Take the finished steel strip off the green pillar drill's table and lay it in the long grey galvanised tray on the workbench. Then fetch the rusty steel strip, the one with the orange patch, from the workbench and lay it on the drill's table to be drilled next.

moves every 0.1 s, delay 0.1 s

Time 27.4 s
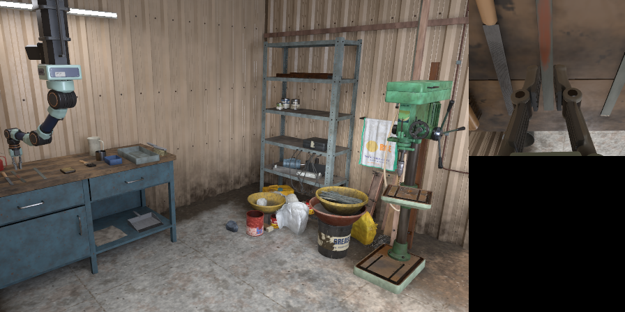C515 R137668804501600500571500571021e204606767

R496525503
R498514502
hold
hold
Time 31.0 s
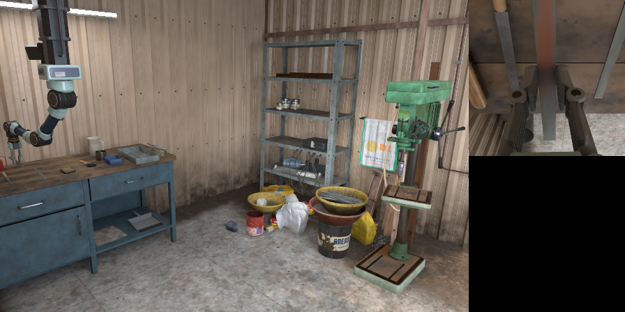C515 R139653802500600500570500571019e205607767

B493490498
B489486498
B486481497
B483477497
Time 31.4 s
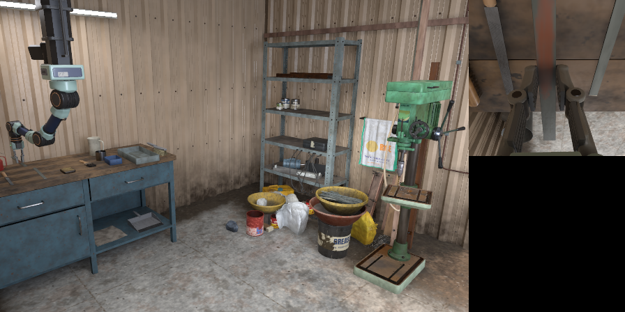C515 R144653804500600500570500571019e210607768

B481473496
B478470495
B475466495
R500500500 B472463494
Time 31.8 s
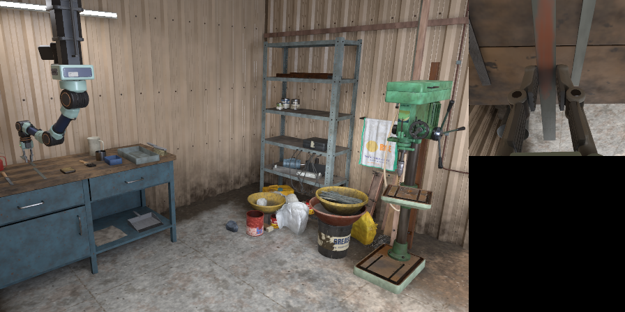C515 R158653808500600500571500570019e225607770

B470460494
B468457493
B467454493
B465452493
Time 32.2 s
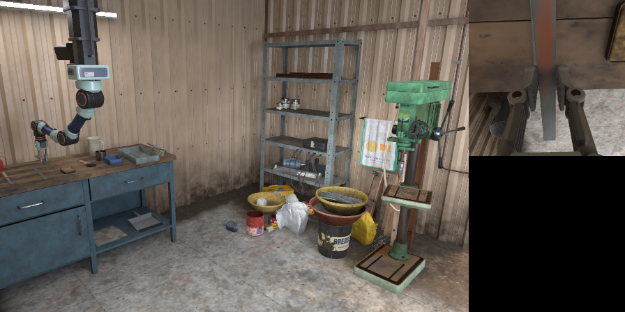C515 R181654813500600500573500569019e247607774

B463450492
B460447492
B459446492
B459445491
